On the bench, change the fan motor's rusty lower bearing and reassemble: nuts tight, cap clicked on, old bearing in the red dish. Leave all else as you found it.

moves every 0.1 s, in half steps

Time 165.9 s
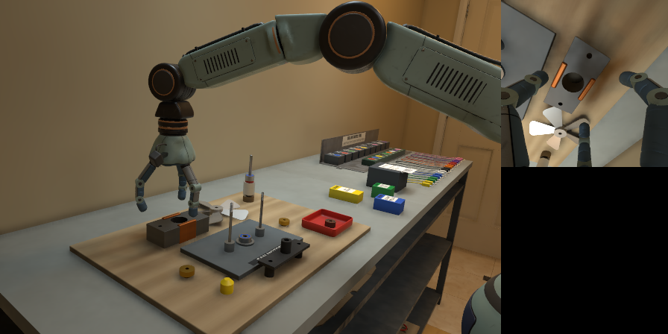C514 R462566436500600500422500562107t500438647i553531647m447531647e541481408

hold
R501520498502500501500i501500499
R504538497502502501500
R504542497
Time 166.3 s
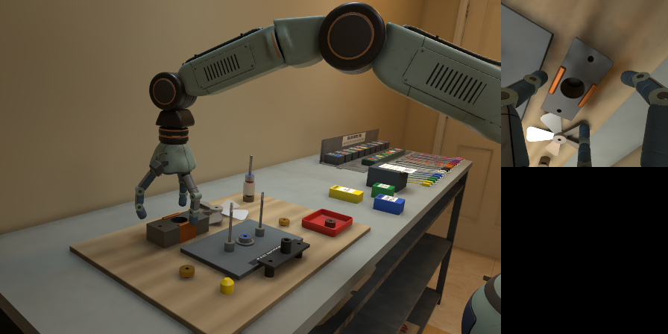C514 R463571435500600500422500563109t500437647i554531647m445531647e541481408

R500538500
R500530500
R500524500
R500512500
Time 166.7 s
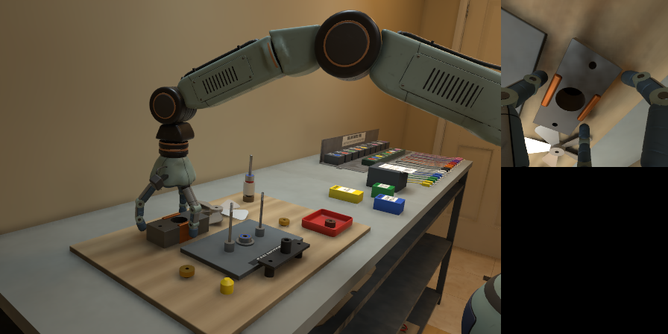C514 R463578435500600500422500563110t500437647i554531646m445531647e540484408

hold
hold
Rt500505499i495497500m503498499
hold
Rt500505500m504498500
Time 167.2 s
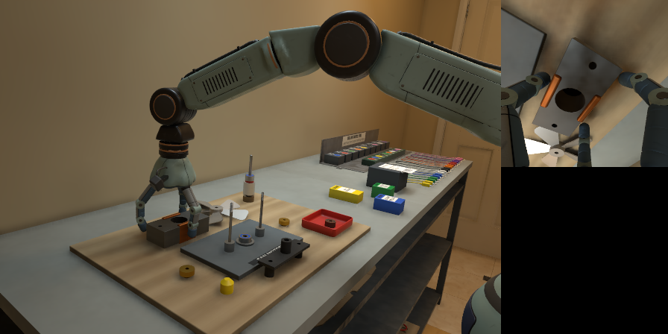C514 R463577435500600501422499563102t500442646i550529646m448530646e540484408

Ri495497500m505498500
Ri495497500m505497500
Rt500501500i495497500
Rt500503500i495497500m504497500
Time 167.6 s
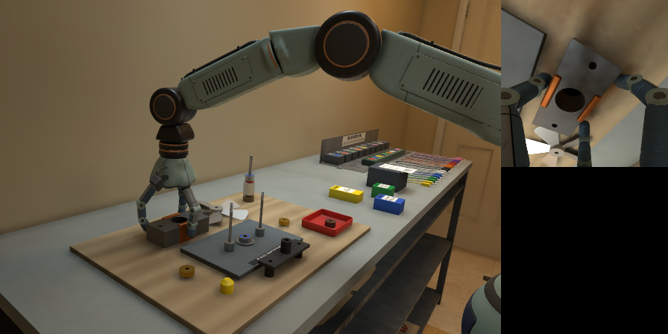C514 R463577435500600500422499563093t500443647i545526646m453527646e540484408

Rt500503500i495497500m505497500
Rt500504500i495497500
Rt500499500i496498500m505498500
Ri496498500m505498500
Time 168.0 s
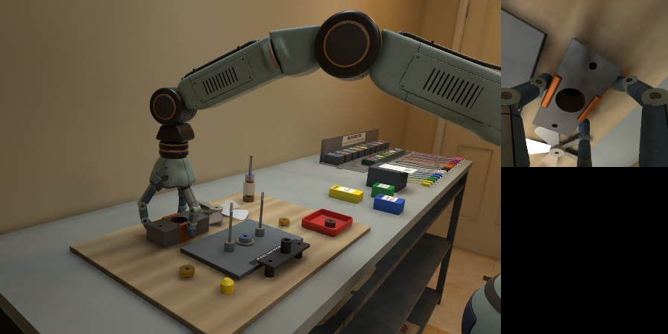C514 R463577435500600500422499563085t500444647i540523646m458524646e540484408

Ri496498500m504498500
Ri496498500m504497500
Ri496498500m504497500
Ri496498500m504497500
